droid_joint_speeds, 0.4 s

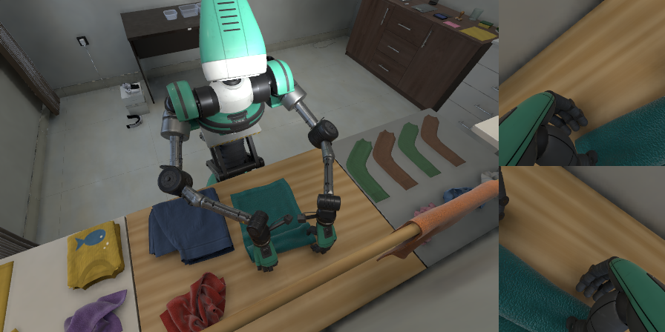R joints 74 24 -66 72 54 -78 48, 612 -88 838, -30 10 -95, 95 -4 -31, 36, tips 15 21 124, 21 73 125, 4 72 125, -12 73 121, -27 75 109. L joints 74 21 -63 63 55 -76 36, 634 92 839, -31 -8 -95, -95 5 31, 36, tips 15 -21 124, 21 -72 125, 4 -73 125, -12 -73 122, -28 -75 109. Torso joints 228. Base. Camera 831 -265 1738, -55 25 -80, 40 92 1

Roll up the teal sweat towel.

[-0.03, 0.01, 0.01, -0.03, 0.01, -0.01, 0.02, 0.62, 0.000, 0.000, 0.000, 0.000, 0.000, 0.000, 0.000, 0.000, 0.000, 0.000, 0.000, 0.000, 0.000, 0.000, 0.000, 0.00, -0.07, -0.01, -0.10, 0.03, 0.01, -0.09, 0.62, 0.000, 0.000, 0.000, 0.000, 0.000, 0.000, 0.000, 0.000, 0.000, 0.000, 0.000, 0.000, 0.000, 0.000, 0.000, 0.000, 0.000, 0.000, 0.000]
